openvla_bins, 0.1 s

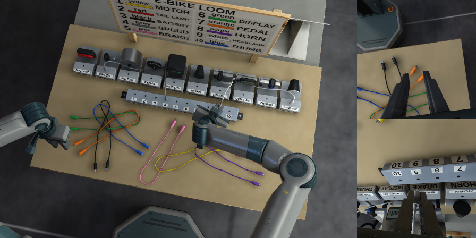R 163 -45 1443, 31 -35 88, -87 -47 12, 12. L -424 94 1291, -2 39 92, -98 -18 6, 29. Base. Camera 2308, -1 -22 -98

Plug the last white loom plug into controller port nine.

128 129 129 128 128 128 0 128 128 128 128 128 128 57 128 128 128
